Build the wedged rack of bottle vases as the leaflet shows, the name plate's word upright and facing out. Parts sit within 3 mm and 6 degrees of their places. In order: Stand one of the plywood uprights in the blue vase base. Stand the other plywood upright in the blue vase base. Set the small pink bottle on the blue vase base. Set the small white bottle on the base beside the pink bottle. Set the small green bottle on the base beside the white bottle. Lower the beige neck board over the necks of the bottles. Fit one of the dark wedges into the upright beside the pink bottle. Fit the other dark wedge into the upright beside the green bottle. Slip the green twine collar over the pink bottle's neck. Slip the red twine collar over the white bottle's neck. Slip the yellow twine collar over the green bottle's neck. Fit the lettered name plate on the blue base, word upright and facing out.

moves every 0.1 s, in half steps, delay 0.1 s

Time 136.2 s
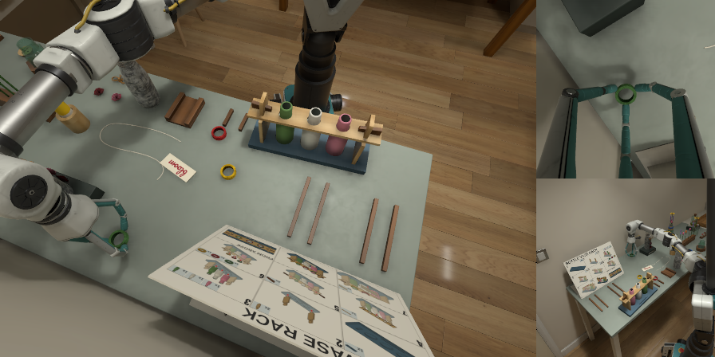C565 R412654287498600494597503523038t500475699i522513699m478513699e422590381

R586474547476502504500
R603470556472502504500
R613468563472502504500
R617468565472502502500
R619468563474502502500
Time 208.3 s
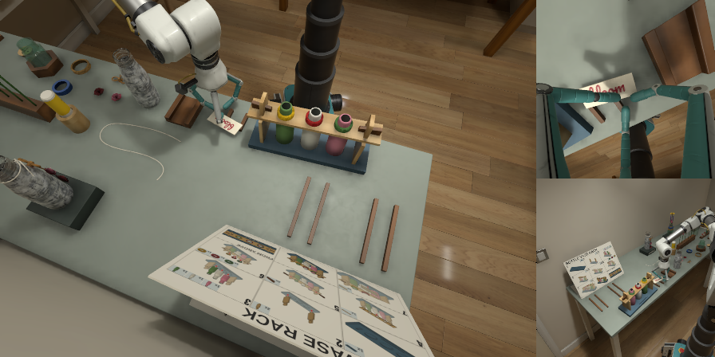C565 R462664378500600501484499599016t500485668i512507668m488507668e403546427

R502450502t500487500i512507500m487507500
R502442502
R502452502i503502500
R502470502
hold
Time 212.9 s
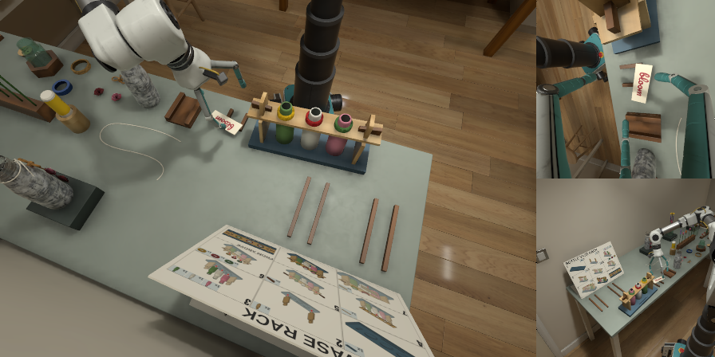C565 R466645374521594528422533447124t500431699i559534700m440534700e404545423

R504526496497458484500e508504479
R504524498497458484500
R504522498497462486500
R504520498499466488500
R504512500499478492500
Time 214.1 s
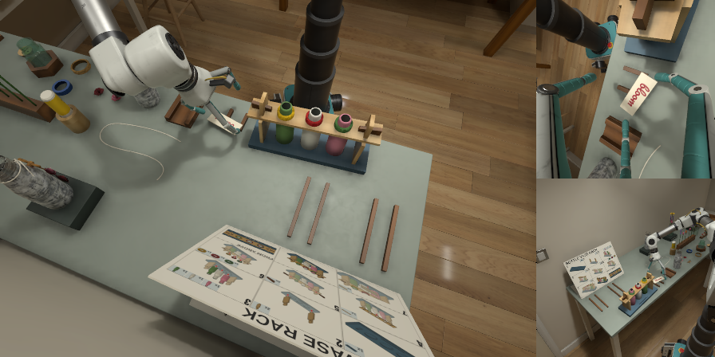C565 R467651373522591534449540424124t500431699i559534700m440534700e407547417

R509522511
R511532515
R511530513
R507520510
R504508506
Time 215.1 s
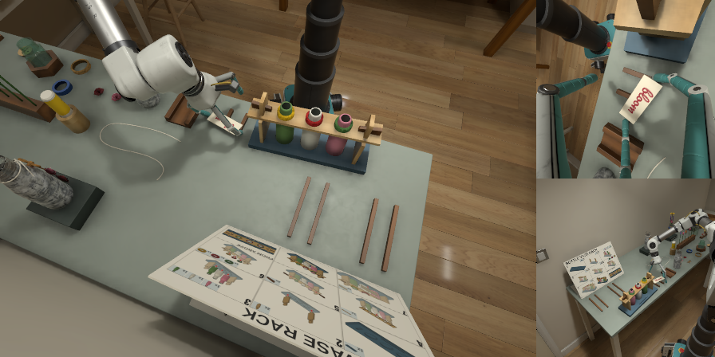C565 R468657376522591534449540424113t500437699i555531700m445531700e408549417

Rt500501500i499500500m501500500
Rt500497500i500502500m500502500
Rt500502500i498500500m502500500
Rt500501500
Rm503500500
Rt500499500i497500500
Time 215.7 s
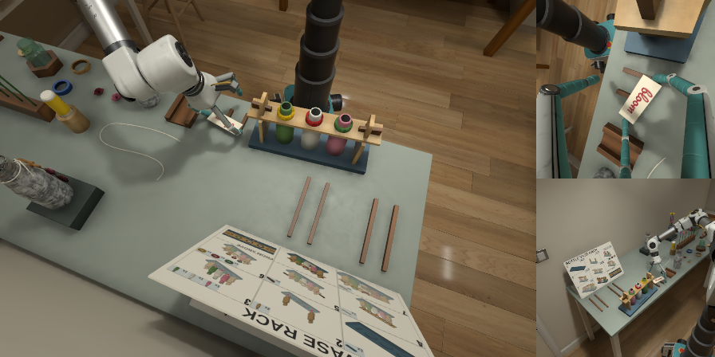C565 R468657376522591534449540424113t500439699i555531700m445532699e408549417

hold
Rm503499500
Ri496499500m504499500
hold
Rm504499500
R500496502496494500500i496499500
R500492502494482502500i495499500
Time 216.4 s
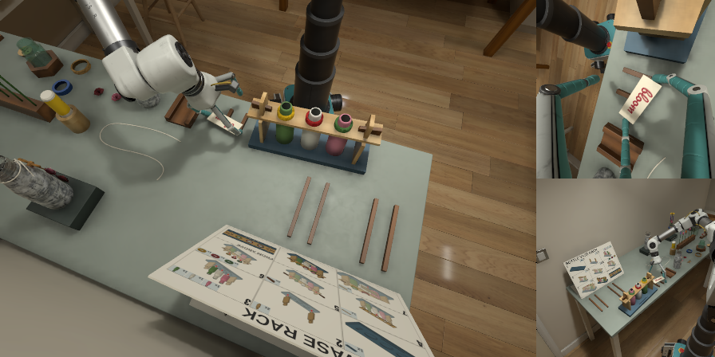C565 R468657376522592534450540424113t500438699i555531700m445531699e408549417

R498488500489472507500m505499500
R498486500485466511500
R498492496477470514500
R496500494467482517500
R495506490461492517500i494499499m506499500
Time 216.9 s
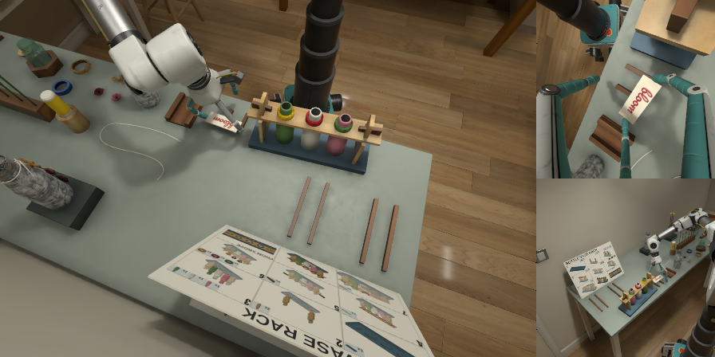C565 R466656375510596526464528411113t500438699i555531699m445531699e407547417

R495506488459498515500i494499500
R499510490465500513500
R501518492475500508500
R502518498
R502512500494500502500i493498500m507498501
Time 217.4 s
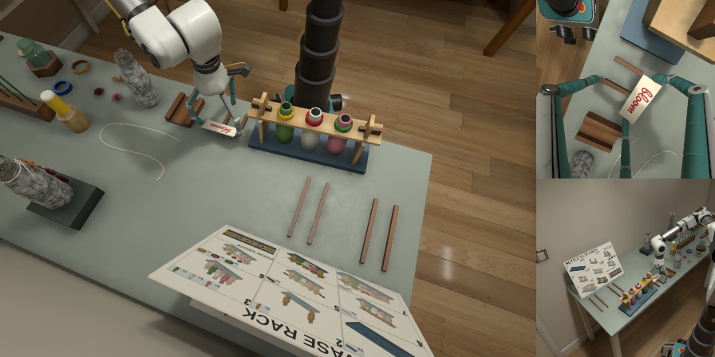C565 R465659371500600501464501407113t500438699i555531699m445531699e405547422

R504502506
R507498512
R507494515498500500500
R505490516496500500500i493499501
R505488516494500502500
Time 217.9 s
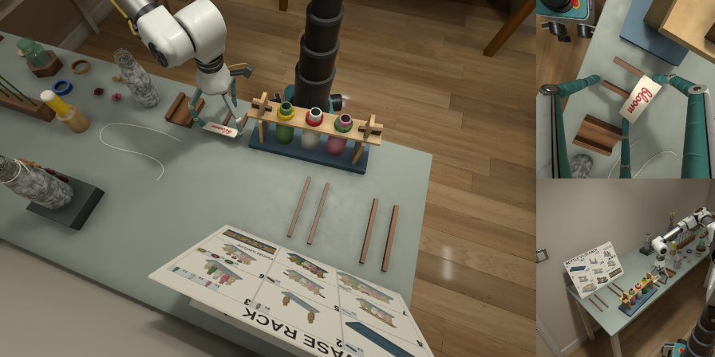C565 R465660372499600499464499407112t500438699i555531699m446531700e405547423

R507488515492500503500i492498501
R507490513492500503500m508498500
R507492511494500502500
R505492512496500502500
R505494510i492498500
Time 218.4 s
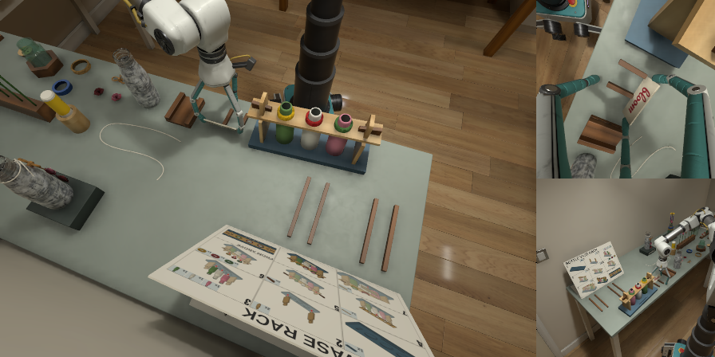C565 R466659374498600494464494407112t500438699i555531700m446531700e404546425

hold
Ri491497500
Rm508498499
hold
Ri491498500m509499499
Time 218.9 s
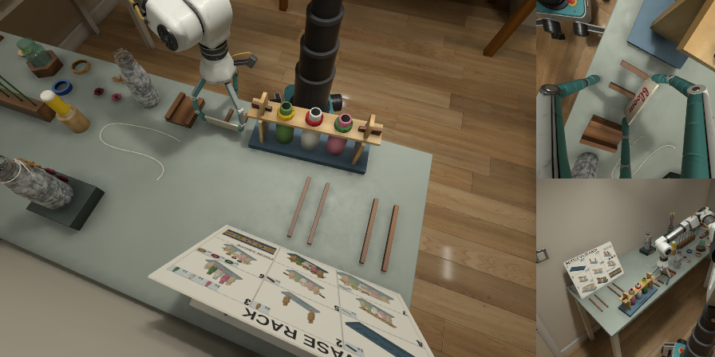C565 R466658375497600494464493407112t500438699i554531700m446531699e404546426

Rm509499500
hold
Ri490498500
hold
Rm509499501
R502494504498500500500
R505480512490500505500i490498500m510498501
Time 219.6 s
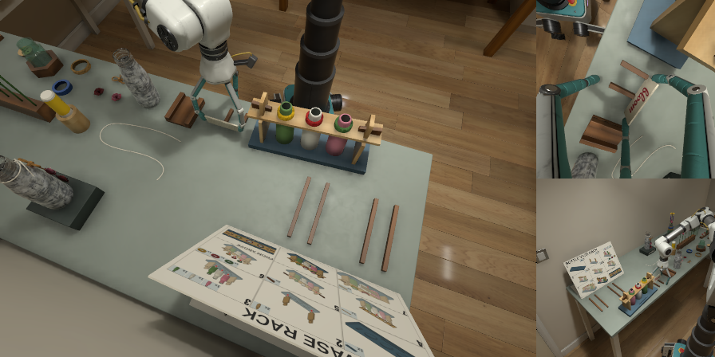C565 R466658375497600494464493407112t500438699i554531700m445531699e404546426

R508466525481498508500
R516466553479494508500
R524478578482490505500
R543490585488488505500
R562494573490490503500m511498500e508500477
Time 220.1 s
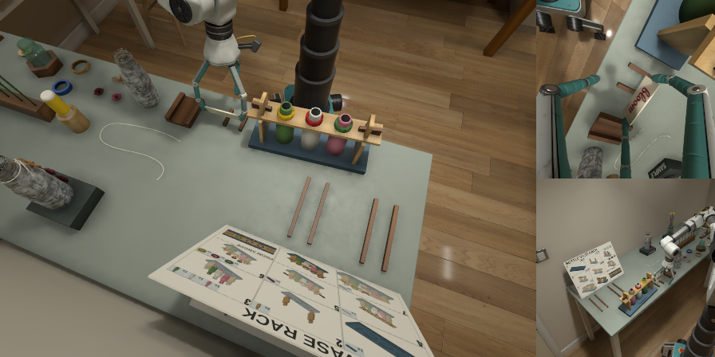C565 R469653383494598482468481407112t500438699i554531700m446531700e401546433

R587496535494492502500i489498500e531506411
R604498500e552512368
R615500477e575520348
R618498469e589522353
R618496467e596522368
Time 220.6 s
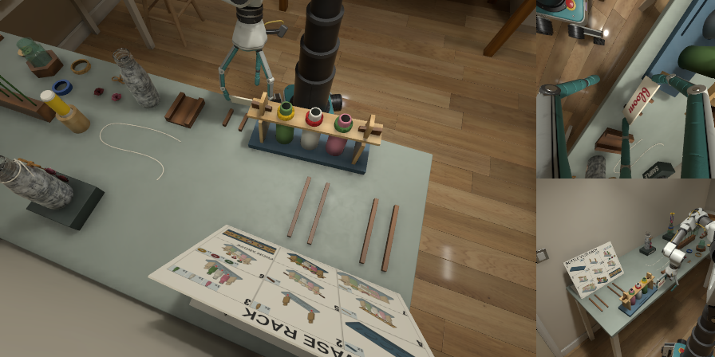C565 R488653387493597478473477407112t500438699i554531700m446531699e414549405

R618498467m512498500e599524384
R610498469e597518402
R600498470500502500500e592520421
R586498471500502502500e583514435
R576498474500502504500
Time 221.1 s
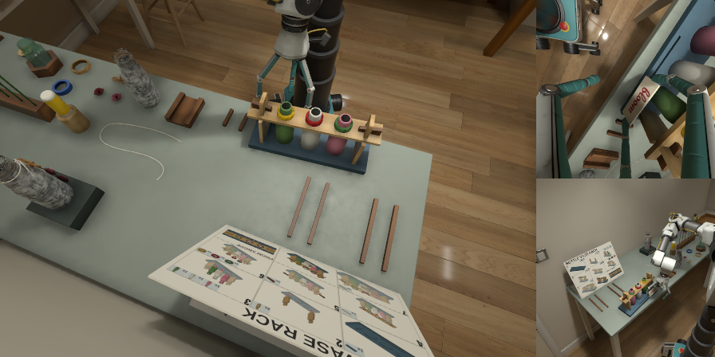C565 R512653379492597478472477407112t500438699i554531700m446531699e437554382

R568498473500502506500
R564498475502504506500i488498500
R560498475502504506500m512498500
R554498478502502506500
R537498485m513498500
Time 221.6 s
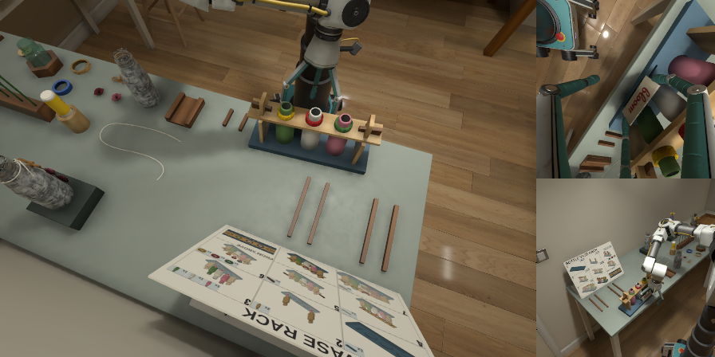C565 R526653374488597480471478407112t500438699i554531700m446531699e453556373

R520498494
hold
R502498502
hold
hold
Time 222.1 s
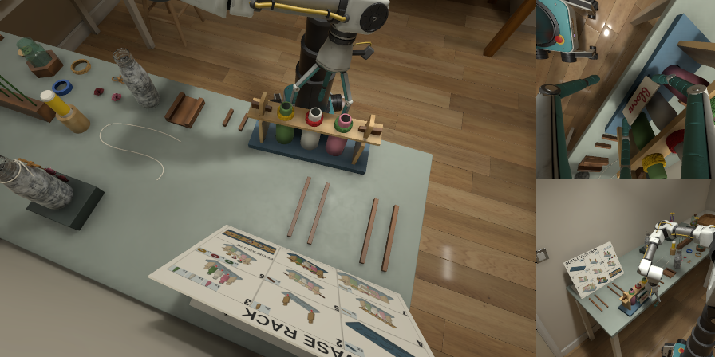C565 R529653372487597481471478407112t500438699i554531700m446531699e456556371

hold
R502502496m513497500
R501508490500502500500
R501510490
R502508494i487498499m514498500
R500506496
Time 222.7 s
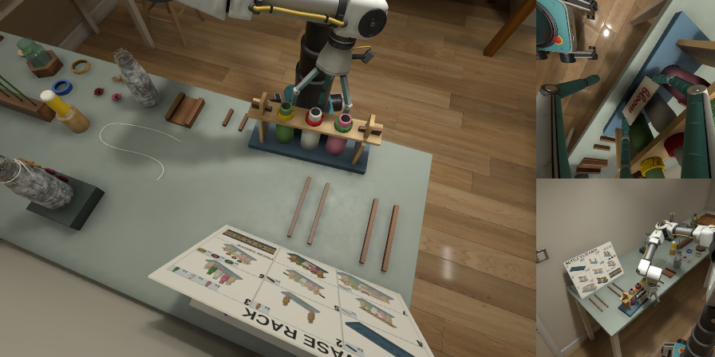C565 R529655370486597481470478407112t500438699i554531699m446531699e456557372

R498504494498498500500
R497502492i487499500
R498500494500498500500m514497500
R500500498500498500500
hold
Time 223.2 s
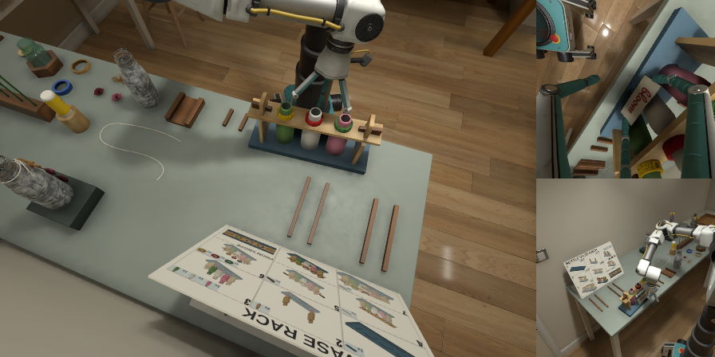C565 R529656369487597481472478407112t500438699i554531699m446531699e455557372

R502500504i487499501
R504500506
R505498508500502500500
R505498510
R505498512
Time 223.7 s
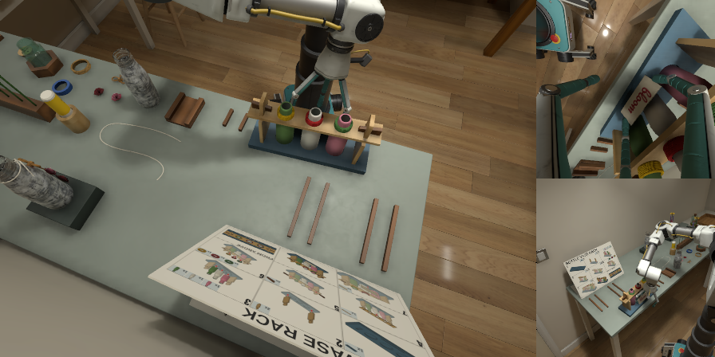C565 R529656369487597480471477407112t500438699i554532699m446531699e455557372

R505498510i486498500
Rm515498500
Ri486497500
Rm515497500
R502500502
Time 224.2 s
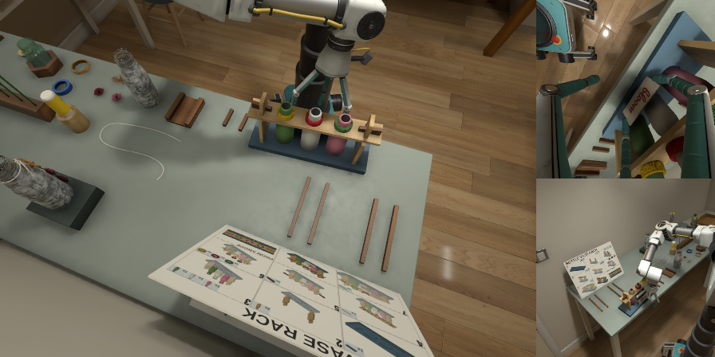C565 R529656370487597480471477407112t500438699i554532699m446531699e456557372

hold
hold
R502498502
Ri485497500
hold
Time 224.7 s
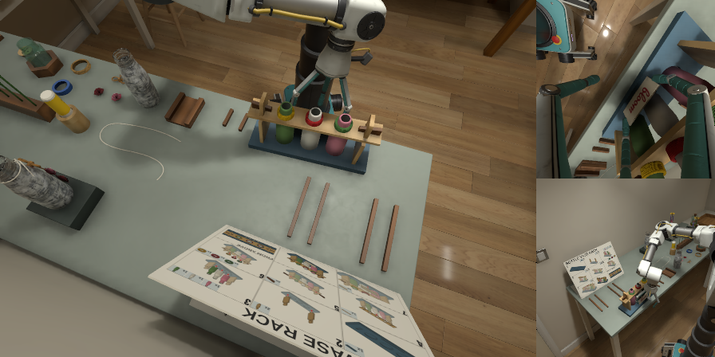C565 R530656370487597480471477407112t500438699i554531699m446532699e456557372

hold
hold
Rm515496500
R504498502
R506500504i485498501
R508500503
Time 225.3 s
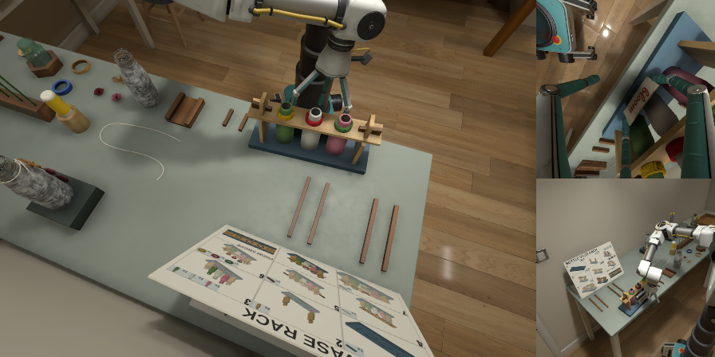C565 R530656370487597480471477407111t500438699i554530699m446531699e456557372

R508500503500498500500
hold
R504502504500498496500m517495500
R502502504498500494500
R500504504497500492500
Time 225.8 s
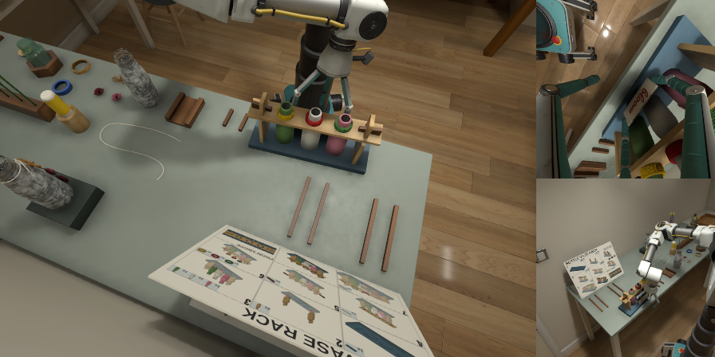C565 R530656371488597480472478407112t500438699i552531700m444531699e456558372

R498504504497500492500i488498499m519495500
R498506504497498492500
R498506502i488499499m520495500
R498504500
R498502500i488498500m520495500
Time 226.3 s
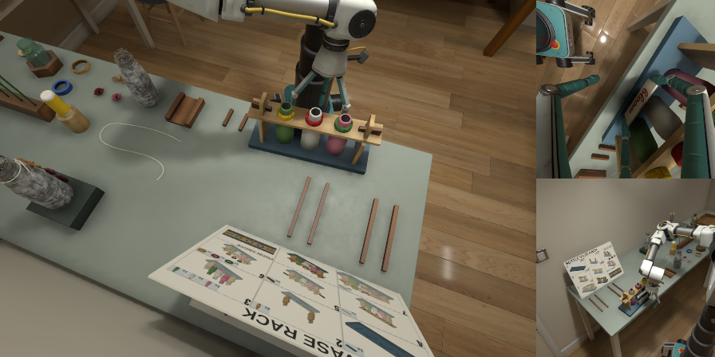C565 R530658371493597478471477407112t500438699i553531699m445531699e452558374

Ri488498500
hold
Rm520496500
R502500502
hold
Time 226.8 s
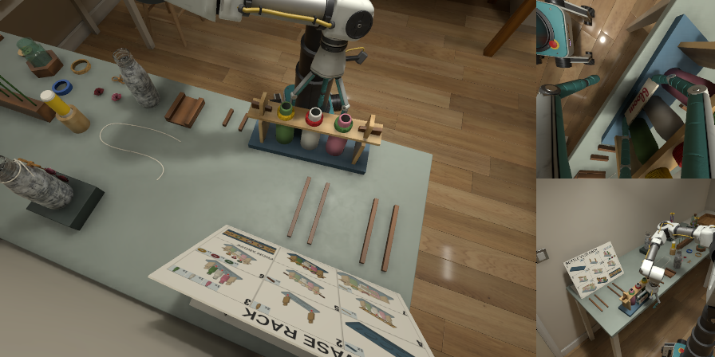C565 R530658371493597478471477407112t500438699i554531699m446531700e452558374

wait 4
R502500504t500496500i490500501m516497500
Rt500490500i496504502m510501501
R502498504i498504502m508502501
R504498504i499504501m506502501
R504498506i500502500m505500501
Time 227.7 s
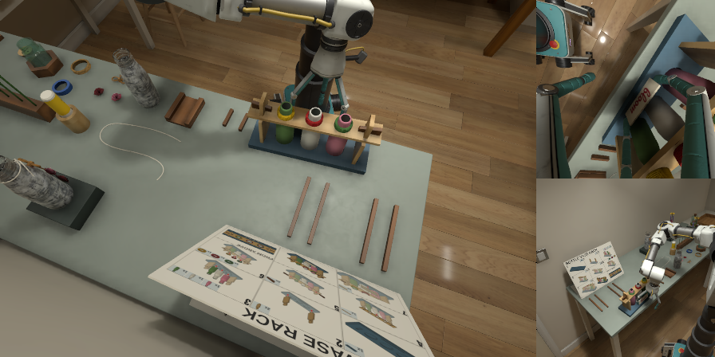C565 R530658371493597478471477407122t500428699i556536701m446534700e452559374

Ri501501500m503500501
R504496506i502501500m502500501
Ri504500499m501500500
Ri505499499m499500500
R502498504i504499499m498500499
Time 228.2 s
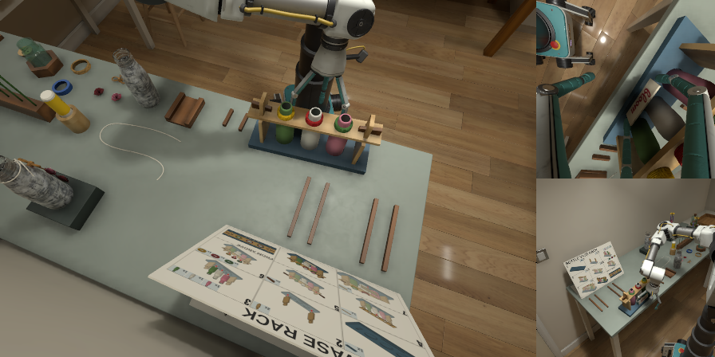C565 R530658372493597478471477407126t500428699i560536700m444536701e452559374

Rm497500499
Rm496500499
Rm496500500
Rm497500500
Rm498500500
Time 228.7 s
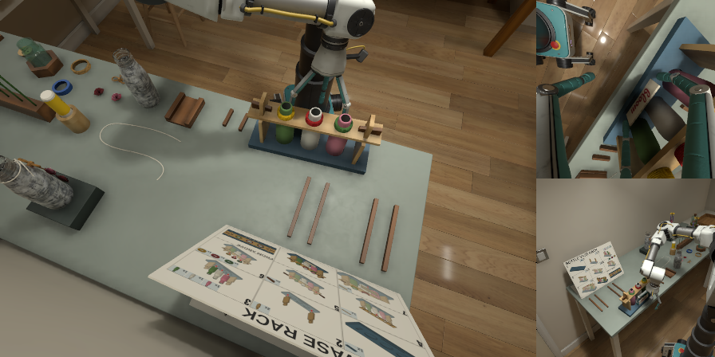C565 R530658372493597478471477407130t500428699i562536700m439536700e452559374

hold
hold
hold
hold
hold
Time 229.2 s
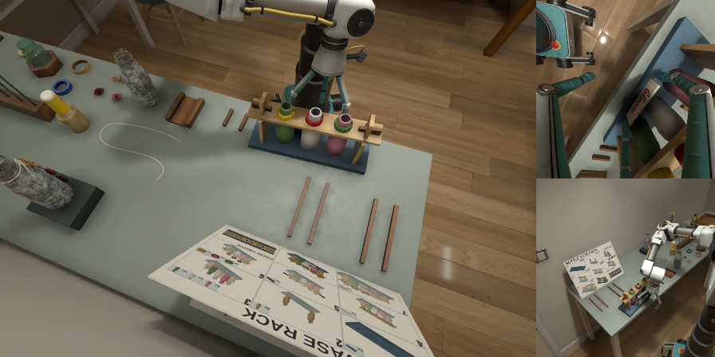C565 R530658372493597478471477407130t500428699i562536700m438535700e452559374

hold
hold
R505476516
R510450527t500498500i502501500m498501500
R513422539
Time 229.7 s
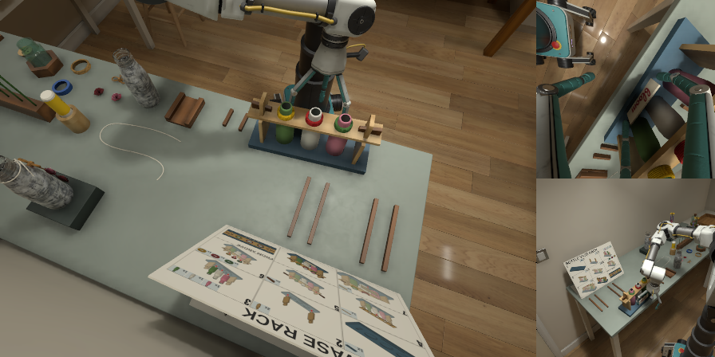C565 R530654374493597478471477407131t500428699i562536700m438536700e452557373

R515406543m498501500
R516396547
R516390547
R516388547
R514392545e519442488
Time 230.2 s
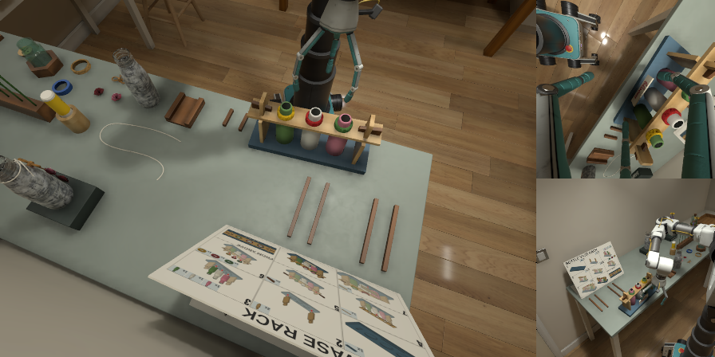C565 R533632383494597478471477407134t500427699i563537700m436537700e456548370

R513406539e513446489
R510426531e511458493
R506454520e504472498
hold
R502494504
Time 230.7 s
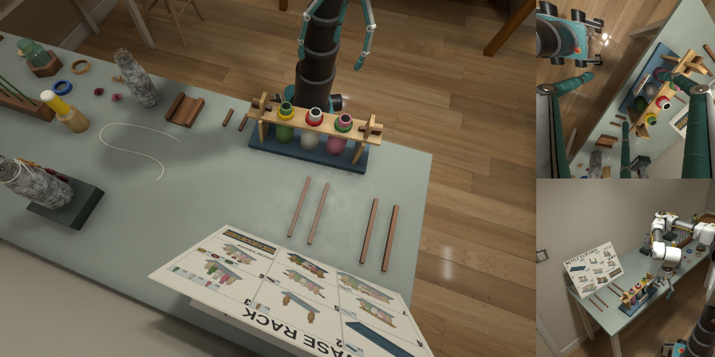C565 R535618389493597478471477407134t500427699i563537700m436537700e460539369

hold
hold
hold
hold
hold
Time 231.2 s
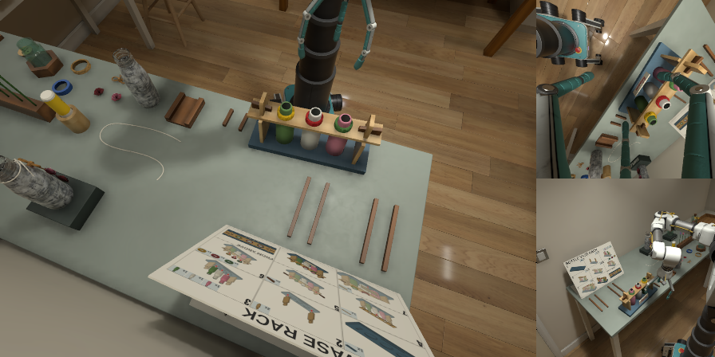C565 R535618389493597478471477407134t500427699i563537700m436537700e460539369

hold
hold
hold
hold
hold
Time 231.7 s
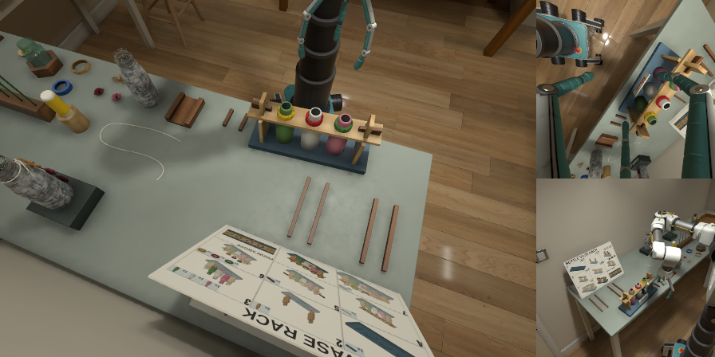C565 R535618389493597478471477407134t500427699i563537700m436537700e460539369

done
